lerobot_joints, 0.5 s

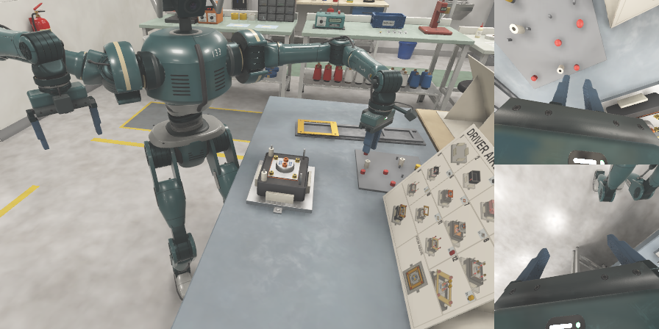R joints 41 115 -20 132 -61 94 -161, 250 -379 235, 0 0 -100, -18 98 0, 110. L joints 99 67 -100 88 -86 88 33, 475 418 109, 0 -1 -100, 22 -98 1, 27. Torso joints 382. Base. Camera 1041 -315 604, -73 39 -56, 46 89 1
{"right_j1.pos": 40.6, "right_j2.pos": 115.2, "right_j3.pos": -20.2, "right_j4.pos": 132.0, "right_j5.pos": -60.5, "right_j6.pos": 93.7, "right_j7.pos": -160.7, "right_grip.pos": 100, "left_j1.pos": 99.0, "left_j2.pos": 67.2, "left_j3.pos": -100.2, "left_j4.pos": 88.3, "left_j5.pos": -86.1, "left_j6.pos": 87.8, "left_j7.pos": 33.2, "left_grip.pos": 25, "t1.pos": 382.3, "forward.pos": 0.0, "left.pos": 0.0, "turn_left.pos": 0.0}

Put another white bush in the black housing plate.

{"right_j1.pos": 40.6, "right_j2.pos": 115.2, "right_j3.pos": -20.3, "right_j4.pos": 132.0, "right_j5.pos": -60.6, "right_j6.pos": 93.7, "right_j7.pos": -160.7, "right_grip.pos": 100, "left_j1.pos": 94.4, "left_j2.pos": 65.7, "left_j3.pos": -98.4, "left_j4.pos": 61.4, "left_j5.pos": -85.9, "left_j6.pos": 86.5, "left_j7.pos": -17.6, "left_grip.pos": 25, "t1.pos": 382.3, "forward.pos": -0.1, "left.pos": 0.2, "turn_left.pos": 0.0}
